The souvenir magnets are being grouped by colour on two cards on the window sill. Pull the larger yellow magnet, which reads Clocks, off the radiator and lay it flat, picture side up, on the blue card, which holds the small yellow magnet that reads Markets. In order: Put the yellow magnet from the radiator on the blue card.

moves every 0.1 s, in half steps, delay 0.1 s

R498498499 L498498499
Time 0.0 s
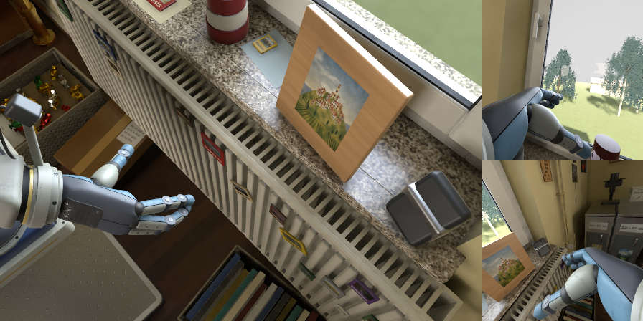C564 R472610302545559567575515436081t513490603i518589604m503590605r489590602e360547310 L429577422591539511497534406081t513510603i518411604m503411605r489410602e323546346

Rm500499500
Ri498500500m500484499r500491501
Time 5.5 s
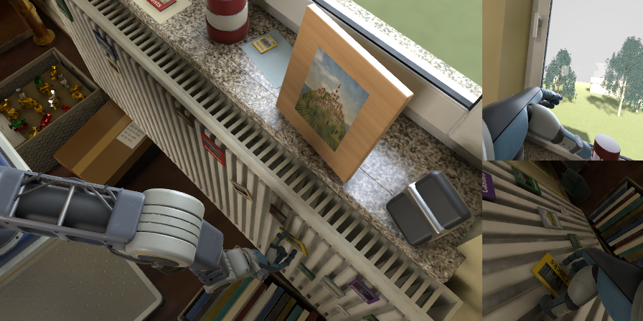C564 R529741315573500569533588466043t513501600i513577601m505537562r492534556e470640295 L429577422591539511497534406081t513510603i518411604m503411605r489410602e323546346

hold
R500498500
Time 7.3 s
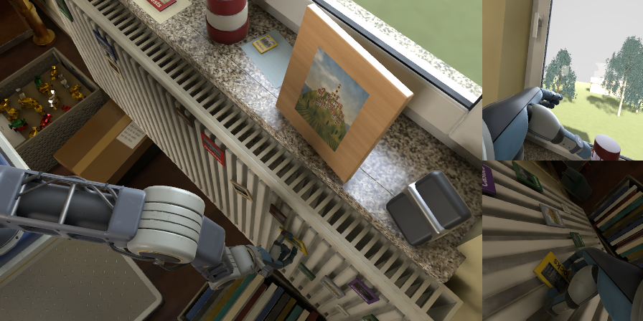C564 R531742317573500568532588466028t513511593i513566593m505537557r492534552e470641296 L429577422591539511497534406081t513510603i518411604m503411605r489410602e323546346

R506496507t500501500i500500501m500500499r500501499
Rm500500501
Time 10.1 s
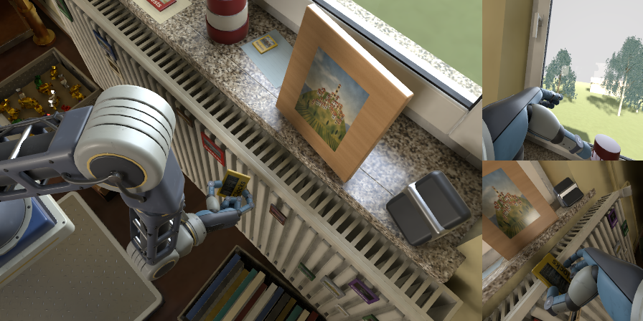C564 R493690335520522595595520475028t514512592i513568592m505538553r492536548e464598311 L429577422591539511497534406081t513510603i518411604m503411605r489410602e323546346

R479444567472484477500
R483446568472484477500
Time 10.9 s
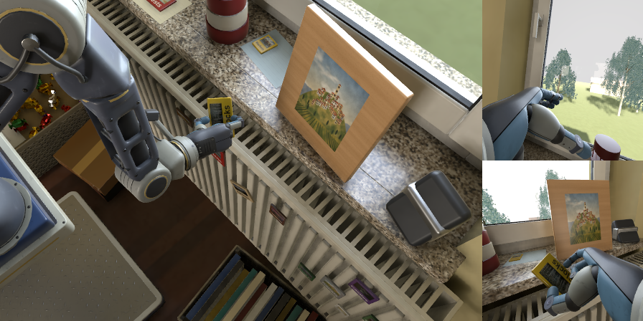C564 R488670364513555583598481498028t514512592i513568592m505538553r492536548e442573335 L429577422591539511497534406081t513510603i518411604m503411605r489410602e323546346

R514472567469488480500
R517476564468488482500
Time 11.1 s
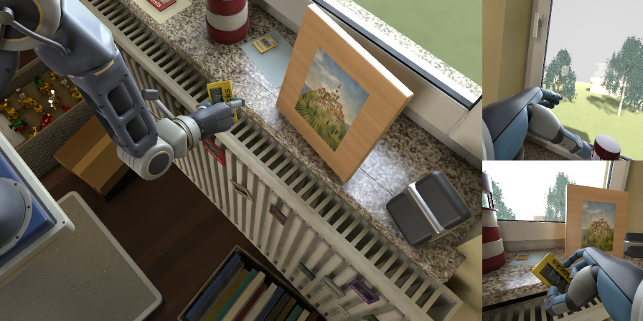C564 R489667372513563576596474505028t514512592i513568592m505538553r492536548e436570340 L429577422591539511497534406081t513510603i518411604m503411605r489410602e323546346

R522482561468488482500e464486523
R527486559468488482500e472492524
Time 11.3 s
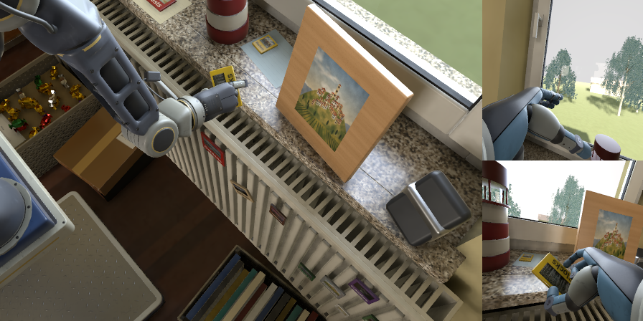C564 R491665379514571569594469513028t514512592i513568592m505538553r492536548e430567343 L429577422591539511497534406081t513510603i518411604m503411605r489410602e323546346

R533490555466488483500
R536494552465488485500
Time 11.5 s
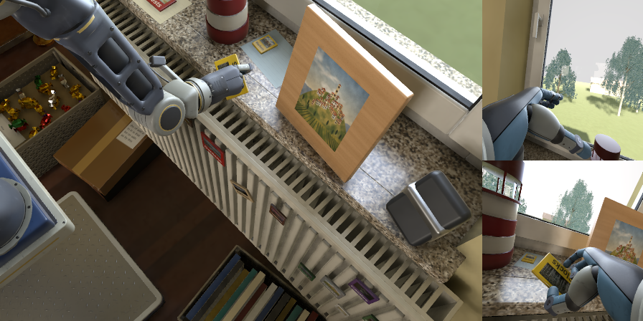C564 R494664385516578561591464521028t514512592i513568592m505538553r492536548e427566345 L429577422591539511497534406081t513510603i518411604m503411605r489410602e323547346

R542502548467490486500
R547506545467490486500
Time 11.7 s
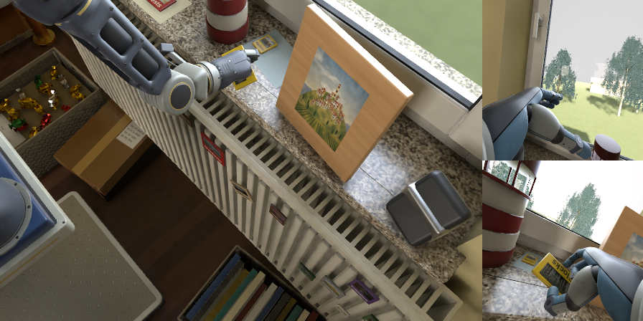C564 R498664391518584551588463530028t514512592i513568592m505538553r492536548e425567349 L429577422591539511497534406081t513510603i518411604m503411605r489410602e323546346

R551510540465490485500
R551514534466492487500e500538551
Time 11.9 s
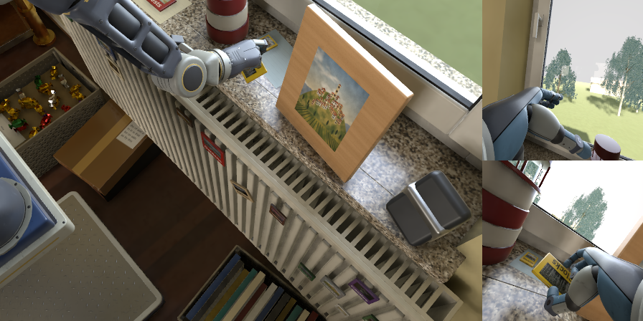C564 R503665395521589541584463538028t514512592i513568592m505538553r492536548e425569353 L429577422591539511497534406081t513510603i518411604m503411605r489410602e323546346

R543516529472494490500t499512496i502486495r500500499e497540554
R530512522478496492500e493536547
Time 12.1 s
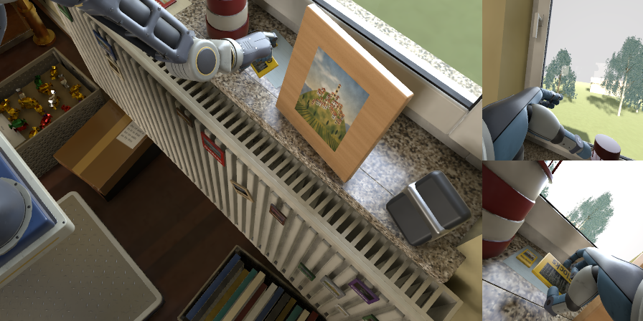C564 R509667399524592530581464546028t514512592i513568592m505538553r492536548e425573358 L429577422591539511497534406081t513510603i518411604m503411605r489410602e323546346

R517506511487498495500
R507502505495500496500
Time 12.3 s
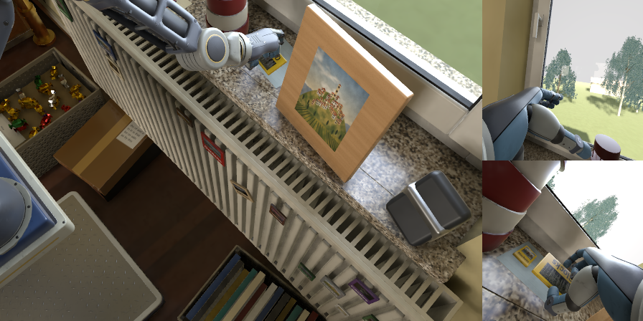C564 R513668401526594522579466551028t513512592i513568592m505538553r492536547e425577364 L429577422591539511497534406081t513510603i518411604m503411605r489410602e323546346

R502500501499500497500
hold
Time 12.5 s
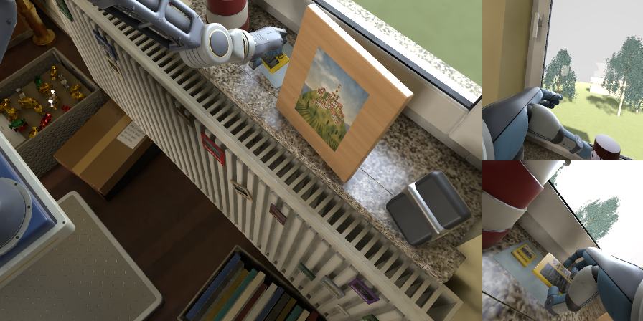C564 R514669402527594520579466551028t513513592i513568592m505538553r492536547e424578365 L429577422591539511497534406081t513510603i518411604m503411605r489410602e323547346

hold
hold
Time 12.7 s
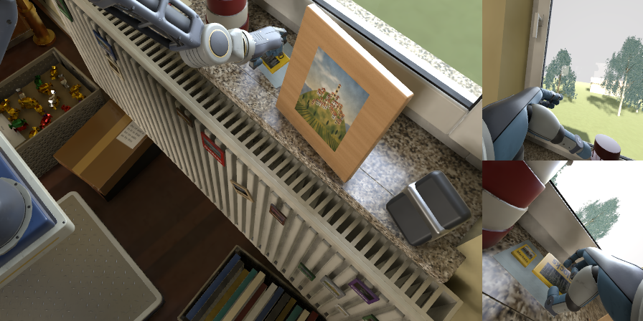C564 R514669402528594520579466552028t513513592i513568592m505538553r492536547e424579365 L429577422591539511497534406081t513510603i518411604m503411605r489410602e323547346

hold
hold
R499498497
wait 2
R499498497
hold
R498498499499500502500
R503504503495500507500
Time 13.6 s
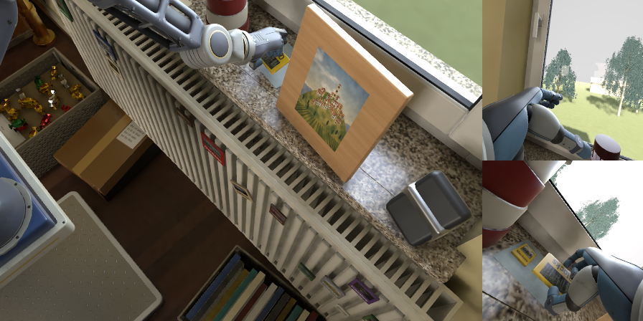C564 R514669402528594520579466552028t513513592i513568592m505538553r492536547e425579365 L429577422591539511497534406081t513510603i518411604m503411605r489410602e323547346

R511510506493500514500
R514516507490500522500
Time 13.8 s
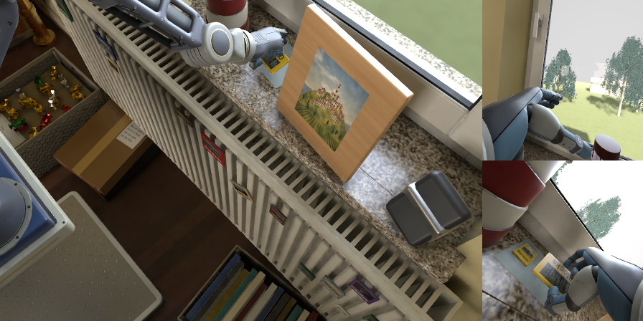C564 R515670402526595518579469552028t513513592i513568592m505538553r492536547e426579364 L429577422591539511497534406081t513510603i518411604m503411605r489410602e323547346

R514520507489498524500
R512522507490500522500
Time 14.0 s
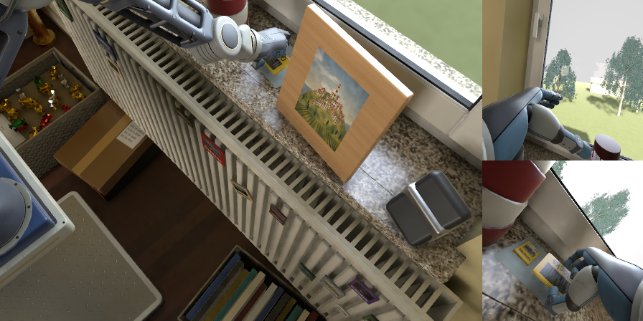C564 R516672403518597514582477553028t513513592i513568592m505538553r492536547e431579359 L429577422591539511497534406081t513510603i518411604m503411605r489410602e323547346

R511516504492500516500
R509512503493500514500
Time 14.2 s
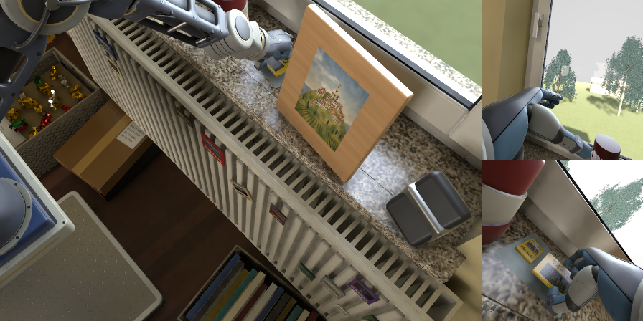C564 R517675404509599510583486554028t513513592i513568592m505538553r492536547e440580350 L429577422591539511497534406081t513510603i518411604m503411605r489410602e323547346

R505512504493498512500
R503516503495498513500
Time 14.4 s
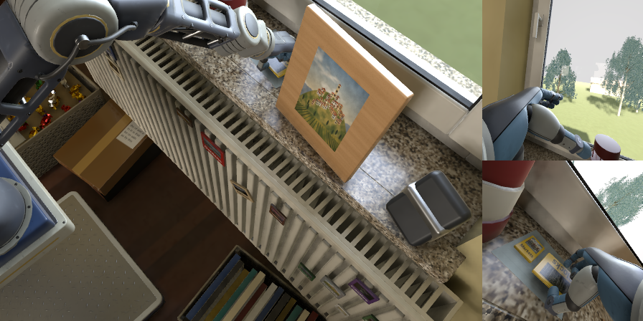C564 R519677404505600507584492554028t513513592i513568592m505538553r492536547e448583341 L429577422591539511497534406081t513510603i518411604m503411605r489410602e323547346

R500518504496500511500
R499514502
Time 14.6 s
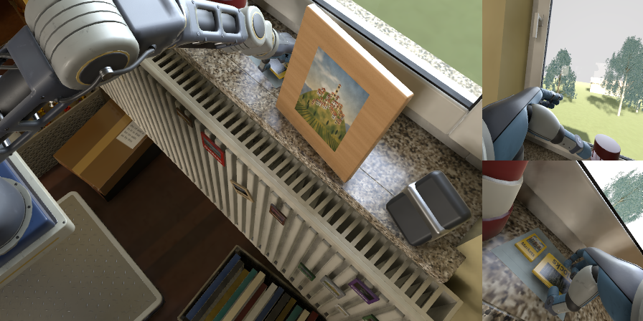C564 R519678404500600505584497555028t513513592i513568592m505538553r492536547e453587336 L429577422591539511497534406081t513510603i518411604m503411605r489410602e323547346

R496508500
hold
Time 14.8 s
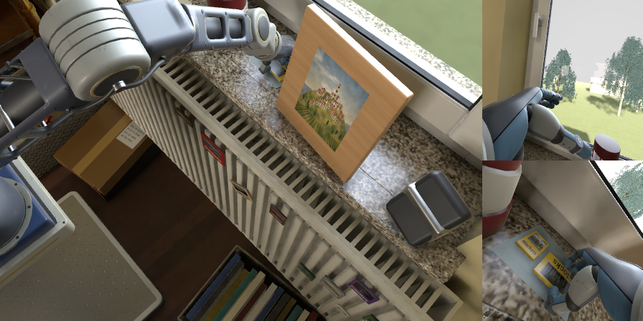C564 R519680404497600504584500554028t513513592i513568592m505538553r492536547e455589335 L429577422591539511497534406081t513510603i518411604m503411605r489410602e323547346

R498500499
hold
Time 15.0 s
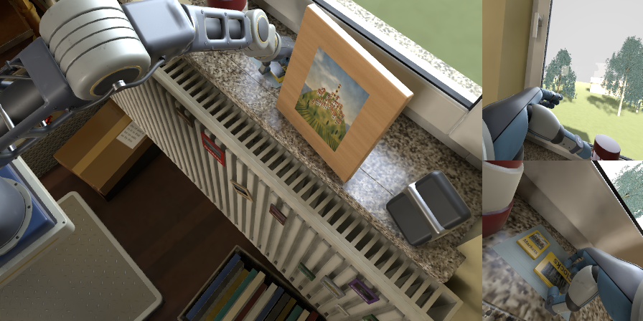C564 R519681404497600504584500554028t513513592i513568592m505538553r492536547e455589335 L429577422591539511497534406081t513510603i518411604m503411605r489410602e323546346

hold
R498498499t499508498i502490498
R498496499t500502500i501498500
R498494499t499498500i500501502
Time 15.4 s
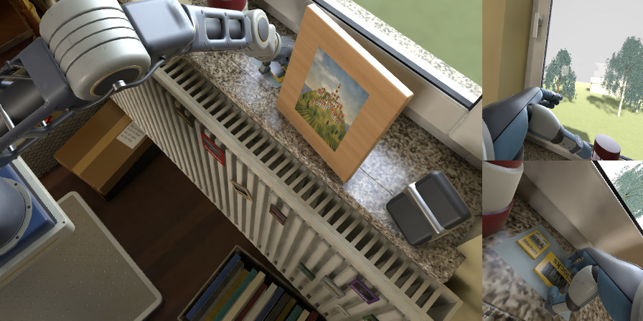C564 R519681404497600504584500554028t513513592i513568592m505538553r492536547e455589335 L429577422591539511497534406081t513510603i518411604m503411605r489410602e323546346

R498492499t500496502i499504505
R498490499t501493505i499507508m500500501r500500501
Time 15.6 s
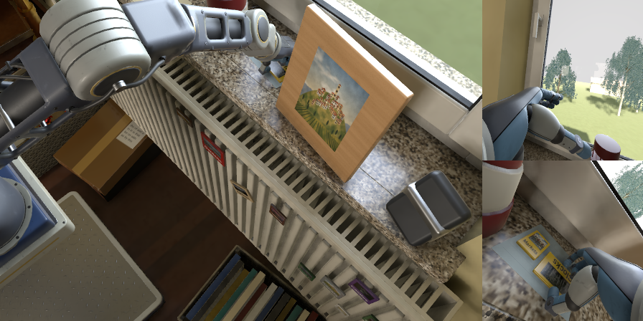C564 R519680404497600504584500554028t513512592i514568593m505538553r492536547e455589335 L429577422591539511497534406081t513510603i518411604m503411605r489410602e323547346

R498486499t500493505i499505504m500499504r500499504
R496476499m500499506r500498505
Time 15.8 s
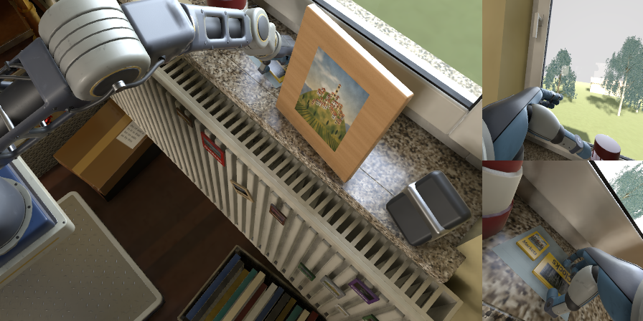C564 R519680404497600504584500554034t513509594i513572597m505538553r492536547e455589335 L429577422591539511497534406081t513510603i518411604m503411605r489410602e323547346

R493464495501500498500t499497502m500499506r500498506
R483454487505500491500t500498501i500501499m500500505
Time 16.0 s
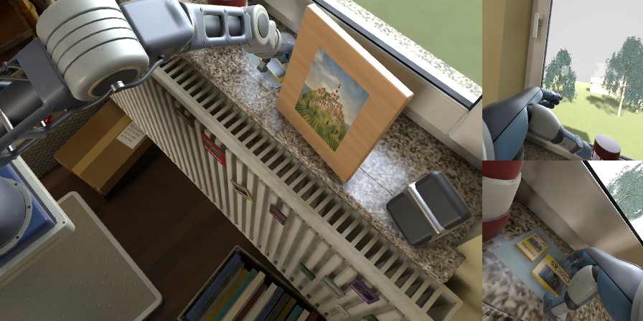C564 R519678405497600504584500555038t513505597i512575599m505537557r492535550e454588334 L429577422591539511497534406081t513510603i518411604m503411605r489410602e323547346

R474448484507500486500r500500503
R472458483507500486500m500500502r500500502
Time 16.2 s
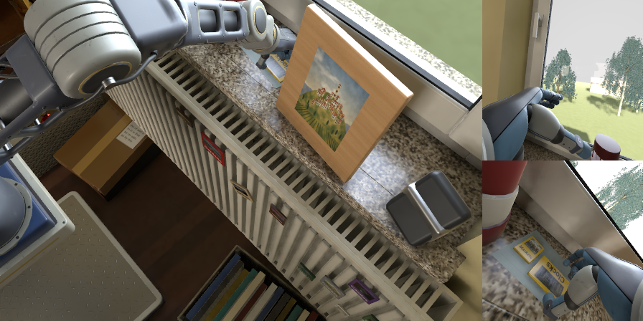C564 R518673403500600506584497554039t512504597i512575598m505536560r492534553e451584333 L429577422591539511497534406081t513510603i518411604m503411605r489410602e323547346

R477474487505500491500
R481482489503500493500m500500501
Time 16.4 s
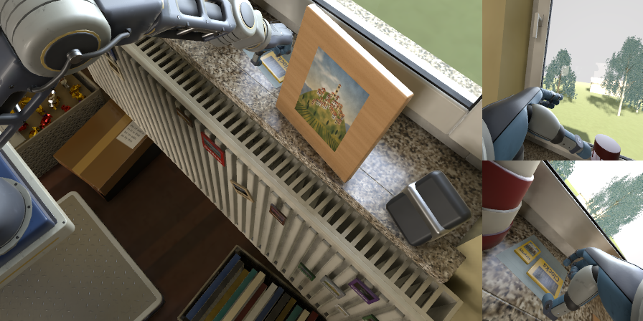C564 R515668402506599508583491554040t513503598i512575598m505537561r492534554e444576337 L429577422591539511497534406081t513510603i518411604m503411605r489410602e323546346

R480486486502500494500e435474566
R477480487503500493500e427480575
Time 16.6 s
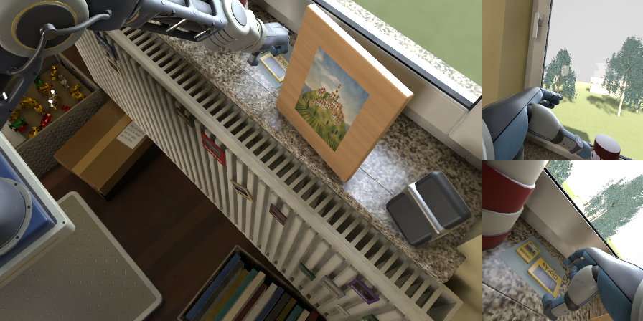C564 R513667401508599510583488554040t513503598i512575598m505536562r492534555e439573341 L429577422591539511497534406081t513510603i518411604m503411605r489410602e323547346

R480476484503500493500e435486559
R478474483505500491500
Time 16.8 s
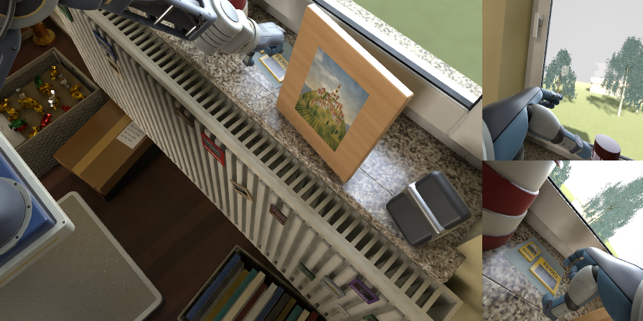C564 R511665400510599511583486554040t513503598i512575598m505536562r492534555e431571349 L429577422591539511497534406081t513510603i518411604m503411605r489410602e323546346

R465470474507500488500
R451462467509502482500
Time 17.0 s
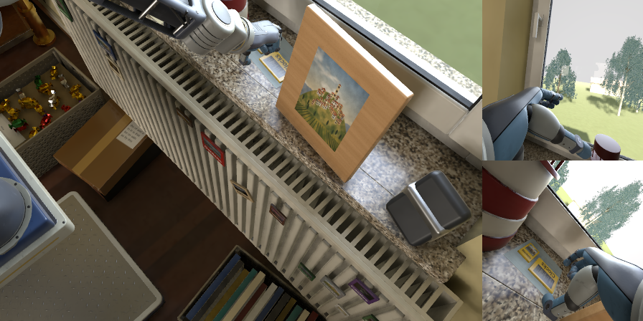C564 R510663399512598512582483554040t513503598i512575598m505537562r492534555e424569354 L429577422591539511497534406081t513510603i518411604m503411605r489410602e323546346

R451462465510502480500
R461470468507500481500
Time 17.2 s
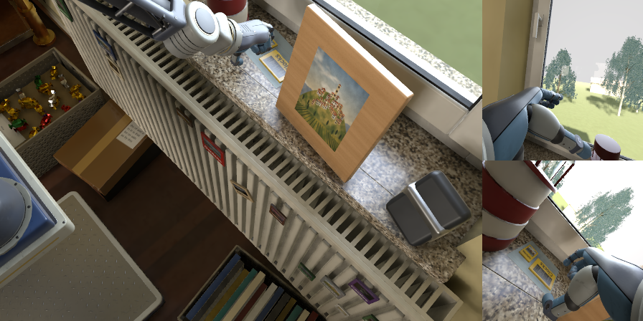C564 R504658395519597516581475553040t513503598i512575598m505537562r492534555e416567358 L429577422591539511497534406081t513510603i518411604m503411605r489410602e323546346

R477484481
hold
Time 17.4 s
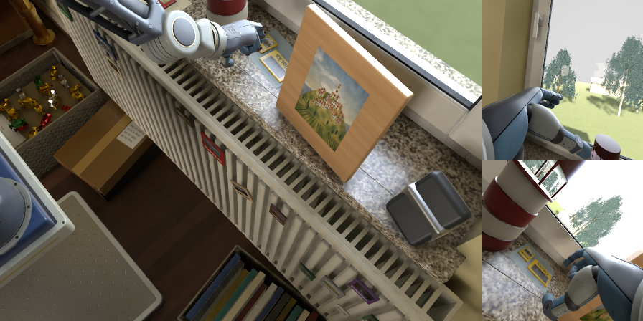C564 R500655392526595519579467552040t513503598i512575598m505537562r492534555e409565359 L429577422591539511497534406081t513510603i518411604m503411605r489410602e323546346

R499498497500502500500
hold
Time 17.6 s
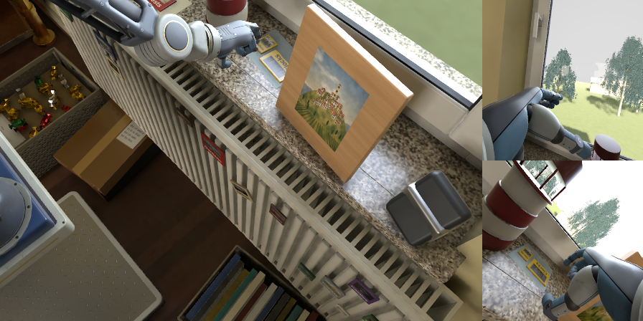C564 R499654391527594519578467552041t513503598i512575598m505537562r492534555e408564359 L429577422591539511497534406081t513510603i518411604m503411605r489410602e323546346

hold
hold
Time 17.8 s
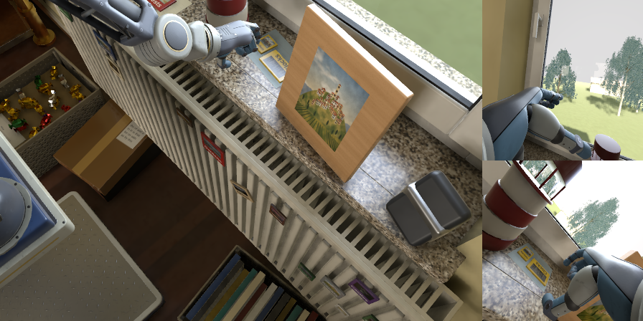C564 R499654391528594519579466552041t513503598i512575598m505537562r492534555e408564359 L429577422591539511497534406081t513510603i518411604m503411605r489410602e323546346

hold
hold
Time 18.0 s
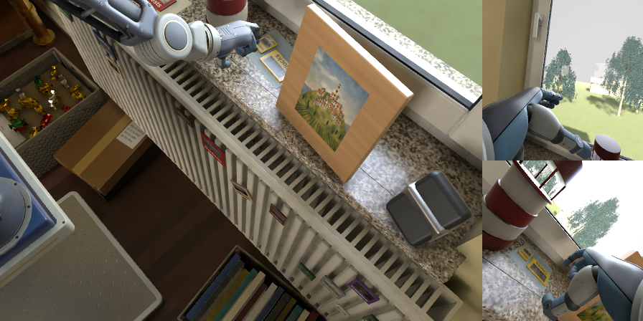C564 R499654391528594519579467552041t513503598i512575598m505537562r492534555e408564359 L429577422591539511497534406081t513510603i518411604m503411605r489410602e323546346

hold
hold
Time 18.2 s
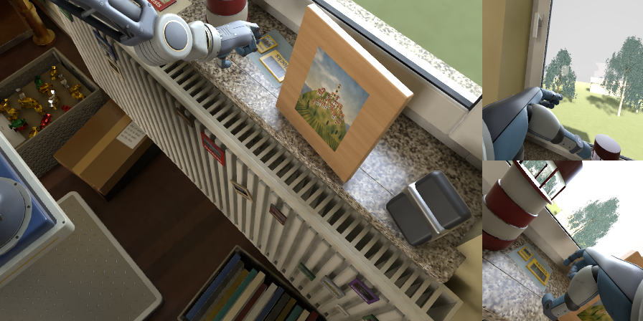C564 R499655391528594519579467552041t513503598i512575598m505537562r492534555e408564359 L429577422591539511497534406081t513510603i518411604m503411605r489410602e323546346

hold
hold
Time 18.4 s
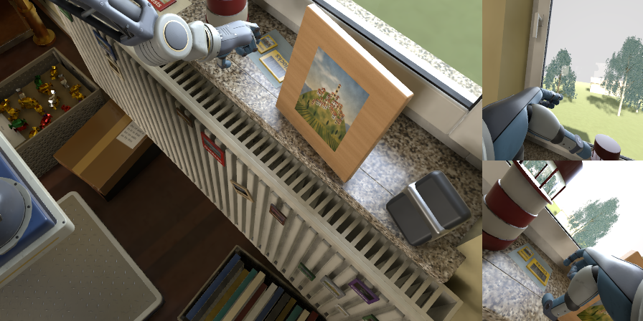C564 R499655391528594519579467552041t513503598i512575598m505537562r492534555e408564359 L429577422591539511497534406081t513510603i518411604m503411605r489410602e323546346

done
